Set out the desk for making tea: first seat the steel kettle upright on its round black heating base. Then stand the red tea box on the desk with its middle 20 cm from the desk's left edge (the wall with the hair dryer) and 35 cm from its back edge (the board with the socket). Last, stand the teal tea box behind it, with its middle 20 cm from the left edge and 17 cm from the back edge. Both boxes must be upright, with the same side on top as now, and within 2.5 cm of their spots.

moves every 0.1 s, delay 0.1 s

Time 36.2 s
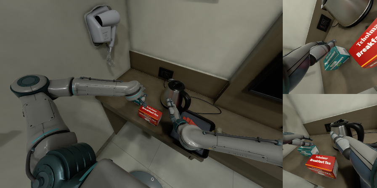C548 R527629330432559543554500584026t556604574i527640593m504650597r482641593l461620581e608558248 L492631361466591522446500416032t568412587i532370603m506361608r479369603l454389590e410567313

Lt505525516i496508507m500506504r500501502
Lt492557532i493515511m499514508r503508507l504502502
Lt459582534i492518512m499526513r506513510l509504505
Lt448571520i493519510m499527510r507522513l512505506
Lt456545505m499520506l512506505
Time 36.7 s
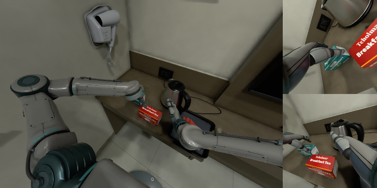C548 R527629330432559543554500584026t556604574i527640593m504650597r482641593l461620581e608558248 L492631362466591522446500416079t551477623i524386615m505380619r484379611l460391593e410567313

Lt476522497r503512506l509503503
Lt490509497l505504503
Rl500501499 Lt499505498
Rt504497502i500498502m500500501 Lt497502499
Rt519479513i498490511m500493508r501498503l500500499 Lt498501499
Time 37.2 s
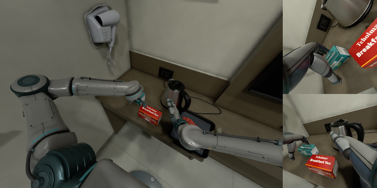C548 R527629330432559543554500584026t556604574i527640593m504650597r482641593l461621581e608558248 L492631362466591522446500416093t517510622i521396619m504394623r488394619l471398598e410567313

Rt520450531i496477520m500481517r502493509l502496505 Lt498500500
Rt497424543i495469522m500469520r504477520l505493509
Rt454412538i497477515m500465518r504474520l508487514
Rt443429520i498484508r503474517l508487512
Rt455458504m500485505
